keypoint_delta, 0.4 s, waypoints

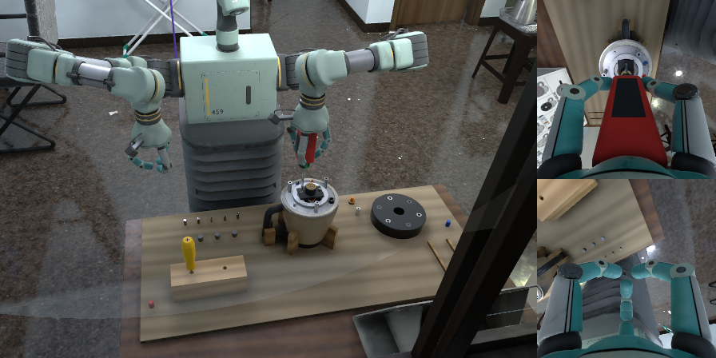R -267 769 937, 0 100 0, -66 0 75, 16, tips 0 -16 132, 14 8 132, -14 8 133. L 114 726 953, -1 100 1, -65 -2 76, 39, tips 0 30 146, 24 -14 146, -20 -12 146. Base. Camera 1046, 2 65 76, 100 -3 0

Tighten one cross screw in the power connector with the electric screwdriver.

R500500500503500497497500503i500500500m500500500 L501504500509500488489499511t500468483i461528469m539517472 B500500500
